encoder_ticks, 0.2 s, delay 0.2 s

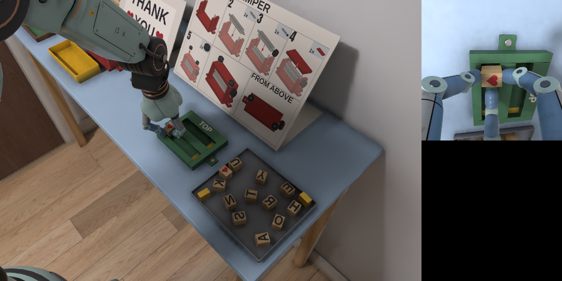R joints -19 22 112 -10 30 55, 440 153 44, 14 1 -99, 88 -47 12, 24, tips 0 -22 146, 19 11 146, -13 8 144. Torso joints 250. Base. Camera 158 -330 687, 40 47 -79, 74 -67 -3
1828,2298,3328,1938,2384,2674,24,0,-22,146,19,11,146,-13,8,144,250,0,0,2048

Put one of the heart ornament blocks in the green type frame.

1837,2327,3284,1987,2443,2623,8,0,-18,145,15,5,144,-13,8,144,250,0,0,2048
